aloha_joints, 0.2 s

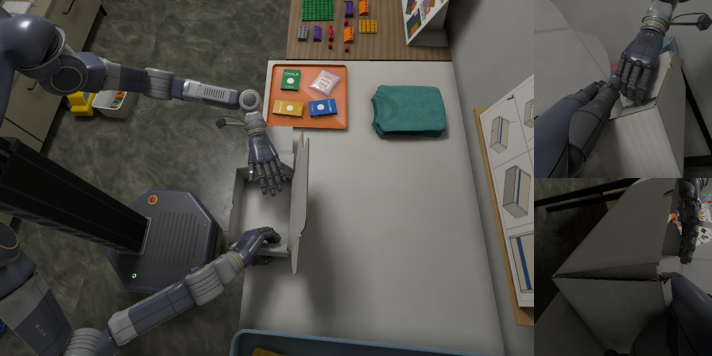R joints 50 48 -85 84 68 -41 -80, 574 -108 27, 63 -1 -78, 2 100 0, 38, tips 15 21 124, 21 75 125, 4 73 125, -13 73 122, -28 75 109. L joints 47 40 -65 63 107 -66 -75, 528 101 29, 3 -57 -82, -40 75 -53, 29, tips 53 -105 74, 27 -143 97, 5 -153 102, -18 -145 98, -39 -123 85. Torso joints 528. Base. Camera 654 -251 901, -11 38 -92, 99 9 -8
[0.821, 0.693, -1.135, 1.104, 1.864, -1.144, -1.315, 0.30, 0.053, -0.105, 0.074, 0.027, -0.143, 0.097, 0.005, -0.153, 0.102, -0.018, -0.145, 0.098, -0.039, -0.123, 0.085, 0.875, 0.831, -1.478, 1.470, 1.184, -0.723, -1.393, 0.40, 0.015, 0.021, 0.124, 0.021, 0.075, 0.125, 0.004, 0.073, 0.125, -0.013, 0.073, 0.122, -0.028, 0.075, 0.109, 0.528, 0.000, 0.000, 0.000]

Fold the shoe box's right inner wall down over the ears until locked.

[0.844, 0.673, -1.129, 1.129, 1.848, -1.137, -1.372, 0.30, 0.056, -0.104, 0.074, 0.027, -0.143, 0.097, 0.005, -0.153, 0.102, -0.018, -0.145, 0.098, -0.040, -0.123, 0.085, 0.884, 0.818, -1.485, 1.462, 1.188, -0.704, -1.425, 0.39, 0.015, 0.021, 0.124, 0.022, 0.073, 0.125, 0.004, 0.073, 0.125, -0.013, 0.074, 0.122, -0.028, 0.075, 0.109, 0.527, 0.000, 0.000, 0.000]
